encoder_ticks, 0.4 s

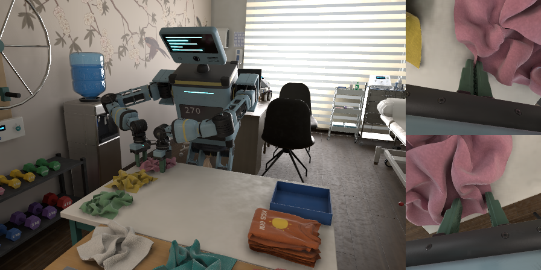R joints 85 61 -93 126 65 -76 -8, 353 -255 814, 0 3 -100, 97 -25 -1, 40. L joints 93 -4 -98 82 74 -79 -3, 395 -106 813, -2 -3 -100, -100 2 2, 3. Torso joints 449. Base. Camera 1657 542 1420, -91 -31 -28, -33 94 2
3020,2737,993,3478,2789,1185,1963,40,3110,2005,929,2978,2889,1146,2013,3,449,0,0,2048

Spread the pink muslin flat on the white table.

3010,2743,990,3493,2782,1190,1973,62,3108,2005,927,2975,2887,1148,2011,6,449,0,0,2048
